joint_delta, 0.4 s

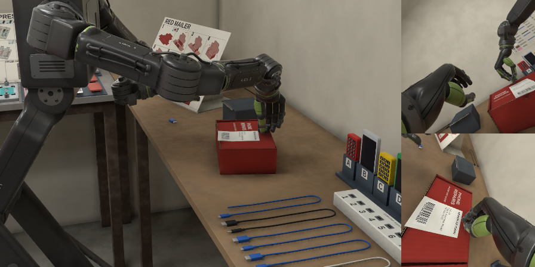R joints 73 23 -83 69 97 -53 -37, 555 -21 896, -1 0 -100, 25 97 0, 0, tips 14 43 122, 23 52 126, 3 50 126, -13 51 122, -28 53 109. L joints 34 41 -99 131 -71 -97 93, 381 107 965, 88 0 -47, -47 -1 -88, 21, tips 15 -29 124, 21 -65 125, 4 -65 125, -13 -65 121, -28 -67 109. Torso joints 456. Base. Camera 356 -1595 1471, 2 94 -35, 100 -2 -1

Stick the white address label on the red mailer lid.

R501606497612523489479500t501510496i498494497m501497498r500501500l500501500 L499500499500498499500501t500500500i500500500m500500500r500500500l500500500 B500500500
